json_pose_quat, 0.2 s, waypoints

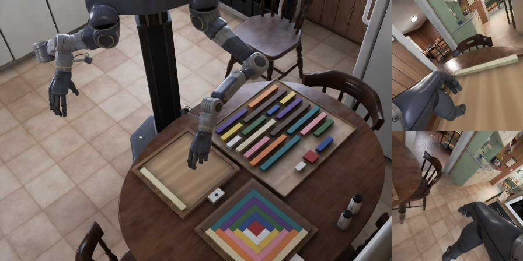R 332 -401 263, 0 0 -100, 88 -48 0, 96, tips 15 -12 123, 21 106 124, 4 106 125, -13 107 122, -28 104 102. L 595 39 72, 19 -18 -97, -84 48 -25, 32, tips 15 -23 124, 24 -71 125, 6 -71 125, -10 -40 66, -21 -39 59. Base. Camera 1575 -97 1434, -64 10 -76, 21 98 -5
{"right": {"position": [0.332, -0.401, 0.263], "rotation": [0.001, -0.859, -0.511, 0.000], "gripper": 0.096, "thumb": [0.015, -0.012, 0.123], "index": [0.021, 0.106, 0.124], "middle": [0.004, 0.106, 0.125], "ring": [-0.013, 0.107, 0.122], "little": [-0.028, 0.104, 0.102]}, "left": {"position": [0.595, 0.039, 0.072], "rotation": [0.036, -0.496, 0.859, -0.124], "gripper": 0.032, "thumb": [0.015, -0.023, 0.124], "index": [0.024, -0.071, 0.125], "middle": [0.006, -0.071, 0.125], "ring": [-0.010, -0.040, 0.066], "little": [-0.021, -0.039, 0.059]}, "base": [0.000, 0.000, 0.000]}

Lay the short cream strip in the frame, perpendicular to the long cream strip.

{"right": {"position": [0.332, -0.401, 0.264]}, "left": {"position": [0.578, 0.084, 0.071], "rotation": [0.031, -0.564, 0.818, -0.104], "thumb": [0.014, -0.023, 0.124], "ring": [-0.010, -0.041, 0.066]}}
